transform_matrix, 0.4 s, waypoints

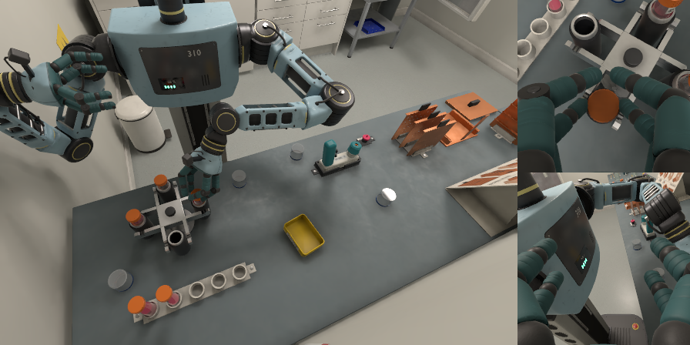R 225 -174 1187, -18 97 -16, 95 13 -29, 85, tips 19 -51 131, 19 51 131, -19 51 131, -19 -51 131. L 415 -33 953, 42 -50 -75, -76 -64 0, 6, tips 19 13 128, 19 -9 127, -19 -23 131, -19 22 131. Base. Camera 770 40 1541, -54 16 -82, 23 97 4
right matrix: 0.258 0.948 -0.184 0.225 0.202 0.134 0.970 -0.174 0.945 -0.288 -0.157 1.187; gripper: 0.085; thumb: 0.019 -0.051 0.131; index: 0.019 0.051 0.131; middle: -0.019 0.051 0.131; ring: -0.019 -0.051 0.131
left matrix: 0.484 -0.765 0.425 0.415 -0.576 -0.644 -0.503 -0.033 0.659 -0.001 -0.752 0.953; gripper: 0.006; thumb: 0.019 0.013 0.128; index: 0.019 -0.009 0.127; middle: -0.019 -0.023 0.131; ring: -0.019 0.022 0.131
base: 0.000 0.000 0.000

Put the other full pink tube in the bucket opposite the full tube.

right matrix: 0.258 0.949 -0.184 0.225 0.202 0.134 0.970 -0.174 0.945 -0.287 -0.157 1.187; index: 0.019 0.050 0.131; middle: -0.019 0.050 0.131; ring: -0.019 -0.050 0.131
left matrix: 0.484 -0.765 0.424 0.415 -0.576 -0.644 -0.503 -0.033 0.658 -0.001 -0.753 0.951; gripper: 0.026; thumb: 0.019 0.024 0.131; index: 0.019 -0.023 0.130; middle: -0.019 -0.023 0.130; ring: -0.019 0.023 0.130
